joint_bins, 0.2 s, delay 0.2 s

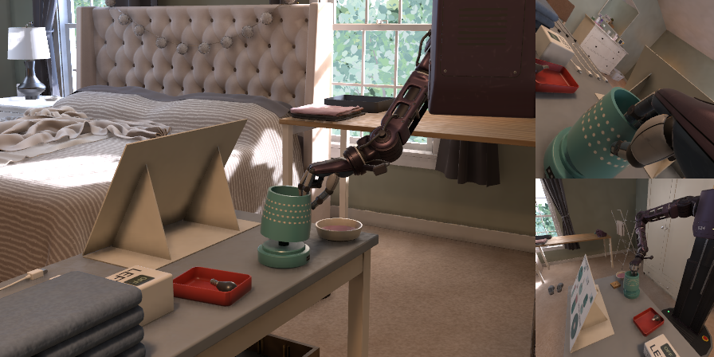R joints 56 75 -116 113 -62 -32 133, 398 -248 128, 37 18 -91, 84 35 41, 1, tips 12 31 104, 20 46 105, 3 45 105, -9 36 47, -18 35 43. Torso joints 788. Base. Camera -30 1165 516, 34 -91 -22, -94 -35 -1

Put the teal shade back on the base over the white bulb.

138 123 117 125 133 127 129 0 128 128 128 128 128 128 128 128 128 128 128 128 128 128 128 128 128 128 128
